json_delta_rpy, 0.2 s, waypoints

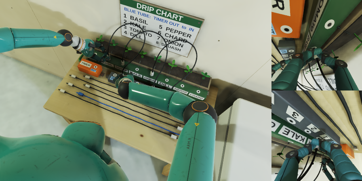R 542 87 780, 61 36 -70, -69 68 -25, 0, tips 0 -9 145, 12 -5 141, -12 12 146. L 612 218 808, 44 -54 -72, 90 33 30, 0, tips 0 9 145, 12 5 141, -12 -13 146. Base. Camera 91 -140 1567, 45 15 -88, 38 -92 3

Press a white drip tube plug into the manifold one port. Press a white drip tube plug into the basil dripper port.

{"right": {"position": {"x": -0.8, "y": 1.8, "z": -12.0}, "rotation": {"roll": 0.3, "pitch": 0.1, "yaw": 0.0}, "thumb": {"thumb_x": 0.0, "thumb_y": 26.6, "thumb_z": -15.8}, "index": {"index_x": 0.0, "index_y": -11.2, "index_z": -6.6}, "middle": {"middle_x": 0.0, "middle_y": -31.0, "middle_z": -17.0}}, "left": {"position": {"x": 0.8, "y": -1.8, "z": -14.0}, "rotation": {"roll": -0.5, "pitch": 0.3, "yaw": -0.1}, "thumb": {"thumb_x": 0.0, "thumb_y": -27.4, "thumb_z": -16.5}, "index": {"index_x": 0.0, "index_y": 12.3, "index_z": -8.4}, "middle": {"middle_x": 0.0, "middle_y": 29.2, "middle_z": -16.0}}, "base": {"forward": 0.0, "left": 0.3, "turn_left": 0.0}}
